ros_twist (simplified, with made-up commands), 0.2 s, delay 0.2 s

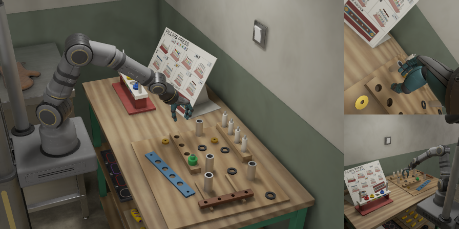R 535 -31 126, 0 0 -100, 99 14 0, 34, tips 13 16 104, 18 63 105, 4 62 106. Base. Camera -32 -1399 1085, 30 79 -54, 93 -36 0

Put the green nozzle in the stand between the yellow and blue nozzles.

twist: {linear: {x: -0.029, y: -0.235, z: -0.008}, angular: {x: 0.01, y: 0.00, z: -0.18}}
gripper: {position: 0.035}
thumb: {thumb_x: 0.000, thumb_y: 0.000, thumb_z: 0.000}
index: {index_x: 0.000, index_y: 0.000, index_z: 0.000}
middle: {middle_x: 0.000, middle_y: 0.000, middle_z: 0.000}
cmd_vel: {linear: {x: 0.000, y: 0.000}, angular: {z: 0.00}}
